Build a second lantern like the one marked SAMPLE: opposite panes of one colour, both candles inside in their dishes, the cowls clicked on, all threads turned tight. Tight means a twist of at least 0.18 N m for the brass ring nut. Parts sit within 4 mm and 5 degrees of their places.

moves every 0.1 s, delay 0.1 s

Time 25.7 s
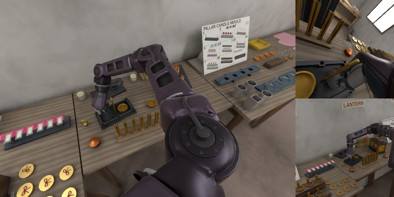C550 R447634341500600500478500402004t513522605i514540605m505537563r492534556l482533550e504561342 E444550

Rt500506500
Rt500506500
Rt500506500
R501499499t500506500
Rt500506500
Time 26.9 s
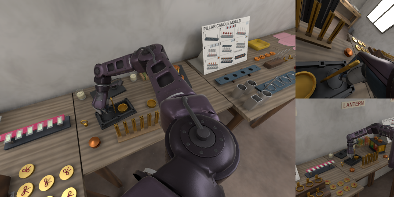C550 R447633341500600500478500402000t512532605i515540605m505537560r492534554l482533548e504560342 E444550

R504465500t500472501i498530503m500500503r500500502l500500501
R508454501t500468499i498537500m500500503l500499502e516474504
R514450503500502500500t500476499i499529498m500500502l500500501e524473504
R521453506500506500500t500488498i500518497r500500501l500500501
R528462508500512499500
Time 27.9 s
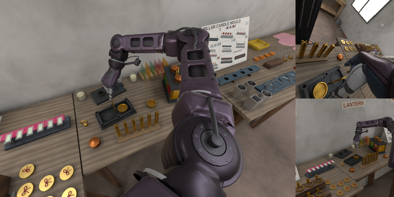C550 R466605348500600500446500416047t513498604i513577607m505537562r492534555l482533550e535549341 E444550

R543514514500528500500i500503498
R541521514500525500500i500503498
R539528514500521500500i500503498
R538534514500518499500i500504498
R535540512500516499500i500504498
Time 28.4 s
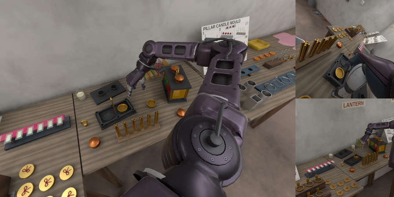C550 R487612355500600500415500448046t513498604i513577607m505537562r492534555l482533550e557553332 E444550

R532544511500515500500i500504498
R527542509500514500500i500504498
R521535507501511500500i500503498
R514524504501507500500i500503498
R506511502i500503498
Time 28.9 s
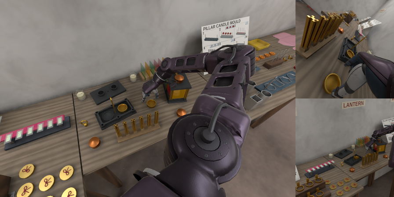C550 R502632360500600500405500470047t513498604i513577607m505537562r492534555l482533550e562554329 E444550

Ri500504498
Ri500504498
R499499499i500504498
Ri500504498
Ri500504498
R500503499t500506500i500504498
R500510500i500503498
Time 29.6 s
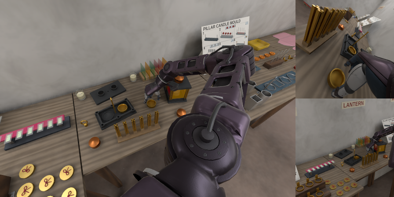C550 R504635361500600500404500473047t513498604i513577607m505537562r492534555l482533550e562554329 E444550

R500514500500501499500t500506500i500503498
R500515500t500505500i500503498
R500511499t500505500i500504498
R499505499t500505500i500508498
R499501499t500504500
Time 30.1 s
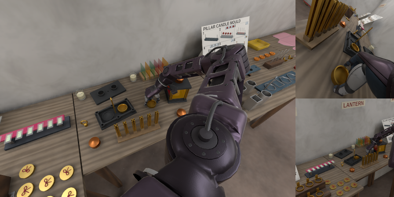C550 R504641361501600500404501473038t513506604i513577607m505537562r492534555l482533550e558555331 E444550

Rt500504500i500507498
Ri500499500
Rt501509500i500492502m500500498r500500498l501500499
Rt501515499i500486502m500500497l501500498
Rt501515498i500487501r500500497
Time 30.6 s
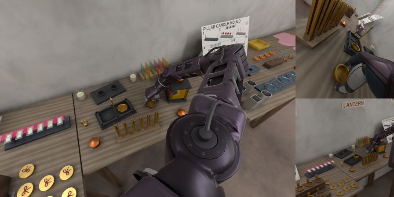C550 R504642361501600500404501473033t513511604i513577607m505537562r492534555l482533550e558555331 E444550

Rt501514498i501487500m500500497l501500498
Ri501487500r500500498l500500498
R499496499t501514497i501487499m500500497r500500498
R499490499t501516497i501487499r500500498l500500498
R499479499i501486499m500500497r500500498
